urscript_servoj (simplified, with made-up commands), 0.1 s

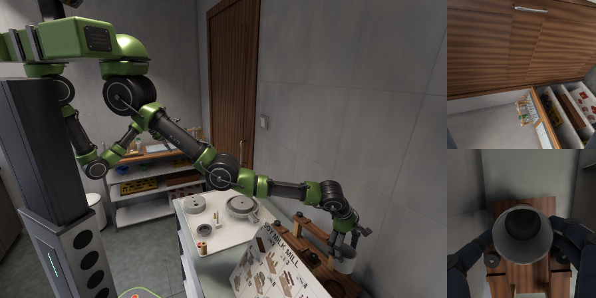R joints 73 44 42 21 -49 130, 292 -905 215, -12 -17 -98, -81 59 0, 64, tips 0 -41 145, 12 40 147, -12 41 147. L joints -18 5 126 -2 -100 -2, 599 57 418, 90 -28 -33, -30 14 -94, 126, tips 0 103 127, 12 -102 129, -12 -102 129. Torso joints 792. Base. Camera -381 -786 805, 83 43 -36, 46 -89 -1
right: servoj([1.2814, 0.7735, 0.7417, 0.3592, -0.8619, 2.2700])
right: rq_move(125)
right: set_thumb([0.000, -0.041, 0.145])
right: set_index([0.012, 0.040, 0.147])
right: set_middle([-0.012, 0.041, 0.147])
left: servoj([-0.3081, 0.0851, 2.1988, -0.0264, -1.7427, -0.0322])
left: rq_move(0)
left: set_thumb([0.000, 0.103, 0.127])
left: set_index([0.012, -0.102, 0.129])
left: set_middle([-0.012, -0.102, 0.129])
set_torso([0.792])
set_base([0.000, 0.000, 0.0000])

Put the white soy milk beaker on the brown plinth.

right: servoj([1.2807, 0.7703, 0.7469, 0.3587, -0.8624, 2.2702])
right: rq_move(155)
right: set_thumb([0.000, -0.026, 0.144])
right: set_index([0.012, 0.028, 0.145])
right: set_middle([-0.012, 0.028, 0.146])
left: servoj([-0.3079, 0.0816, 2.1985, -0.0261, -1.7387, -0.0322])
set_torso([0.768])
set_base([0.000, 0.000, 0.0004])
